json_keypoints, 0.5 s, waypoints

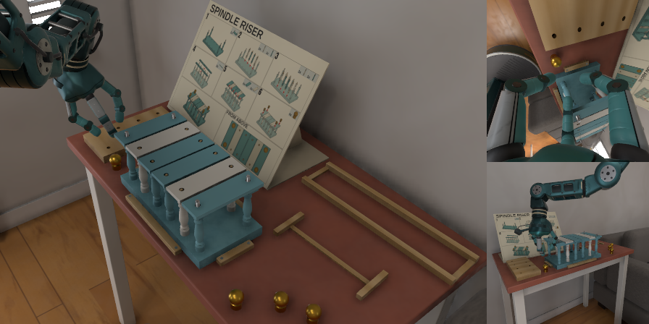R 512 137 118, 14 -35 -93, 35 -86 37, 46, tips 0 -31 153, 27 16 152, -27 16 152. Base. Camera -227 -509 763, 72 32 -62, 41 -91 1
{"arm": {"points": [495.6, 178.3, 229.5, 501.0, 165.0, 105.9, 523.9, 108.4, 130.5], "thumb": [0.0, -31.4, 152.7], "index": [26.9, 15.6, 152.4], "middle": [-26.9, 15.6, 152.4]}, "base": [0.0, 0.0, 0.000]}

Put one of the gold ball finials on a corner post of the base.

{"arm": {"points": [495.3, 178.1, 175.2, 500.8, 165.0, 51.5, 523.8, 108.3, 76.2], "thumb": [0.0, -31.5, 152.6], "index": [26.7, 16.1, 152.3], "middle": [-26.8, 16.1, 152.3]}}
